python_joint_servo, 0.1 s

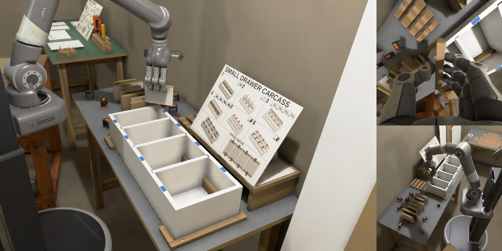R joints 3 19 -28 105 -7 69 95, 517 -222 255, 1 2 -100, -86 -51 -2, 13, tips 0 -19 175, 30 18 178, 0 18 177, -30 18 178. Torso joints 763. Base. Camera -378 -1221 835, 64 58 -50, 69 -72 5
arm.servo_j([0.049, 0.332, -0.495, 1.831, -0.122, 1.199, 1.649])
arm.gripper.move(0.013)
arm.move_thumb(0.000, -0.019, 0.175)
arm.move_index(0.030, 0.018, 0.178)
arm.move_middle(0.000, 0.018, 0.177)
arm.move_ring(-0.030, 0.018, 0.178)
torso.move(0.763)
base.move(0.000, 0.000, 0.000)

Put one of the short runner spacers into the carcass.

arm.servo_j([0.071, 0.351, -0.539, 1.819, -0.108, 1.202, 1.736])
arm.gripper.move(0.000)
arm.move_thumb(0.000, -0.008, 0.171)
arm.move_index(0.030, 0.012, 0.176)
arm.move_middle(0.000, 0.012, 0.176)
arm.move_ring(-0.030, 0.011, 0.176)
